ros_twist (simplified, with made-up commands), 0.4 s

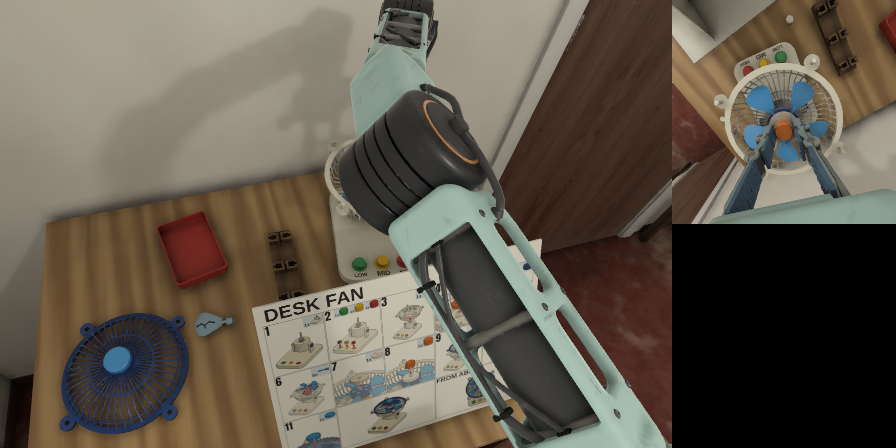R 684 6 175, 0 0 -100, 23 97 0, 31. Base. Camera 124 242 807, 56 -16 -81, -21 -98 4

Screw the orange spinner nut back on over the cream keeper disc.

twist: {linear: {x: 0.000, y: 0.000, z: -0.001}, angular: {x: 0.00, y: 0.00, z: 0.20}}
gripper: {position: 0.044}
cmd_vel: {linear: {x: 0.000, y: 0.000}, angular: {z: 0.000}}
